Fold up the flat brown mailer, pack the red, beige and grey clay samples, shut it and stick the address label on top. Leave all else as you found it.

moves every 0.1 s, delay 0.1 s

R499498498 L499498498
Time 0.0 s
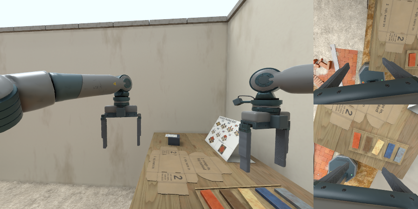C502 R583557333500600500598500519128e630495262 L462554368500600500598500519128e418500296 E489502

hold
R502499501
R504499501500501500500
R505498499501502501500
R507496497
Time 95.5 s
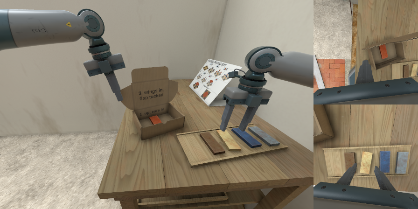C529 R576580335500600500600500500068e645528290 L459556357518598508594481527000e386499293 E492528

R500533500
R500535500
R500531500
R499525500e503514501
R499516499
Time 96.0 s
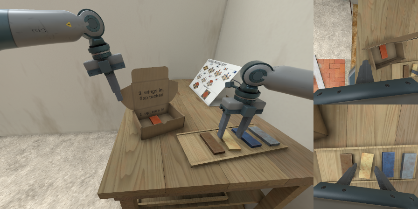C529 R577592336500600500600500500068e647533290 L459556357518598508594481527000e386499293 E492528

hold
hold
hold
hold
R499498500500500500460
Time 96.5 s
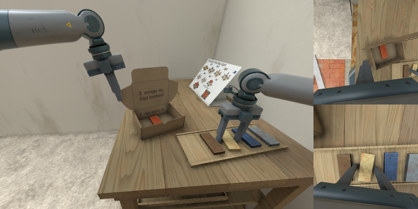C529 R577596335500600500600500500068e647534290 L459556357518598508594481527000e386499293 E492528

R499498500500500500460
R499498500500500500460
R499498500500501500490
R499498500500501500490
R499498499500500500490
hold
R500498499
hold
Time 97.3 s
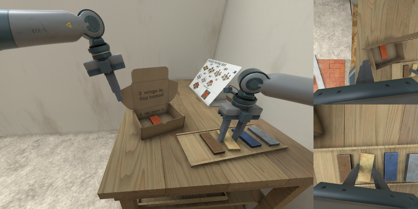C529 R576596335500600500600500500047e647534290 L459556357518598508594481527000e386499293 E492528

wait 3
R499484500
R498471501
R488457505500499500500
R477452509500497499500
R461459516500495499500e469473532
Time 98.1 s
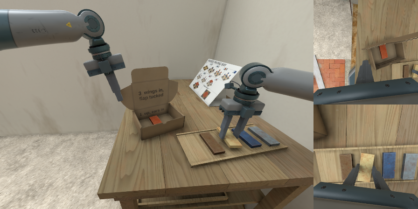C529 R576590336500600500600500500047e646532290 L459556357518598508594481527000e386499293 E492528

R449470522500493499500
R440479525501492500500
R437484527501492500500
R435486527501492501500
R435488527501491501500e446488542
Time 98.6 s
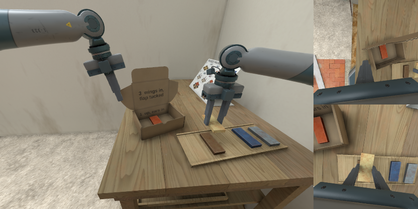C529 R557578344501600500600499509047e631519305 L459556357518598508594481527000e387499293 E492528

R434489527501491501500
R435490527501491500500
R434491527501492501500
R434491527501491501500
R434494527500491501500e437502531
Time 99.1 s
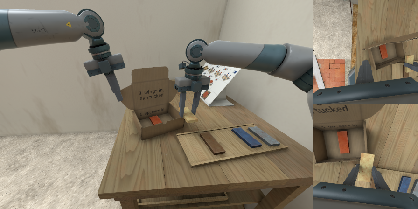C529 R532575355500600500598500521047e608513320 L459556356518598508594481527000e387499293 E492528

R434497526500489500500
R434500525500488500500
R438503523501488500500
R455502516501491500500
R474501509
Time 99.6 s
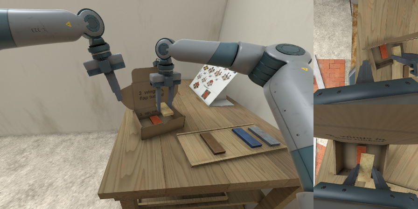C529 R506574366500600499594500535047e582512330 L460556356518598508594481527000e387499293 E492528

hold
hold
hold
hold
hold
hold
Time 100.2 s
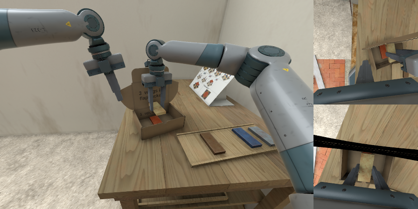C529 R499575368500600500592500539047e576512332 L460556356518598508594481527000e387499293 E492528

R501498499
R502498499
hold
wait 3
R500513500
R500528500e504522509
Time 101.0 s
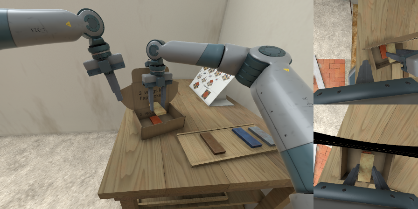C529 R500575368500600500592500539047e576513332 L460556356518598508594481527000e387499293 E492528

R500542499e505529511
R500545499e505531511
R500539499e504529510
R501530499
R501517499
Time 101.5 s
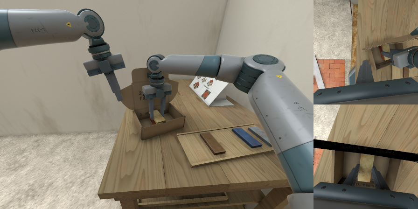C529 R500590368500600500592500539047e577519334 L460556356518598508594481527000e387499293 E492528

R500508499500500500517
R500501499
R500499500
hold
hold
hold
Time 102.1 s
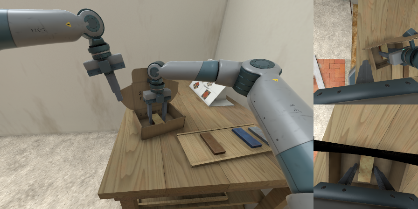C529 R500595368501600500592500539064e578521335 L460556356518598508594481527000e387499293 E492528

R500481499
R501464499
R507447498
R517443495500501500500e512482490
R535455491500502500500
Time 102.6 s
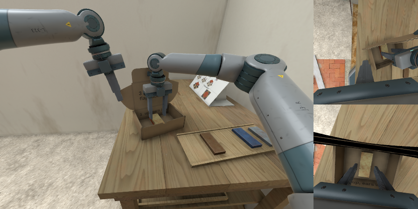C529 R501584368500600500592500539064e578518334 L460556356518598508594481527000e387499293 E492528

R552472486500504500504
R565487483500505500500
R571494481500505500500e566511479
R572497481500505500500e567514476
R572497481499505500500e565516473
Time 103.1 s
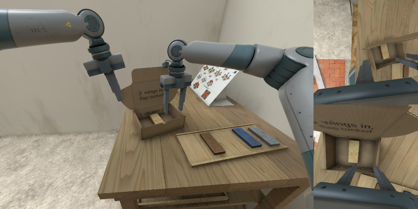C529 R522575363500600500594500534068e595513326 L460556356518598508594481527000e387499293 E492528

R572498482499505500500e563520472
R573499482499505500500e561521469
R573499483500505499500
R573500483500505499500
R573500483500505499500
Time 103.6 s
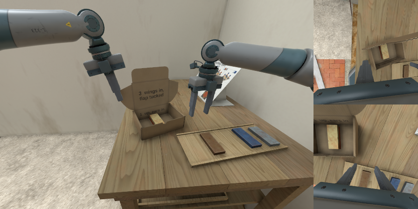C529 R551575356500600500596500528068e620517313 L459556356518598508594481527000e386499293 E492528

R573501484499505499500
R573501484499505499500e547528459
R572502484499504499500
R572503483500504499500
R572504484500504499500
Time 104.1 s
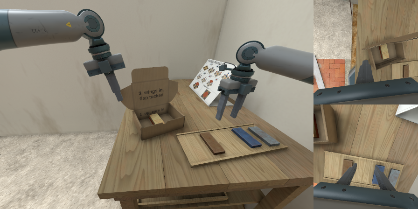C529 R580577350500600500598500522068e640526297 L459556357518598508594481527000e386499293 E492528

R573505484500504499500
R572504484500504500500
R572504484500504500500
R568504484500504499500
R550503488
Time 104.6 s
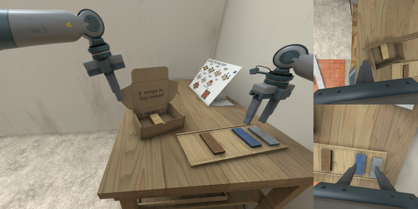C529 R609579344499600500599501516068e653537280 L459556357518598508594481527000e386499293 E492528

R528501493
hold
hold
R500497499
hold
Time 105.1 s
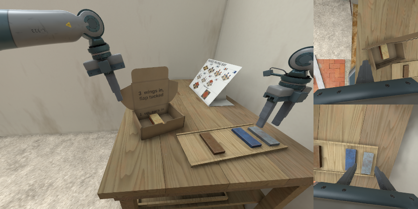C529 R619580342500600500599500515068e657542274 L459556357518598508594481527000e386499293 E492528

R500499499
R501510499
R503522500
R505532499
R506535500
R504532499
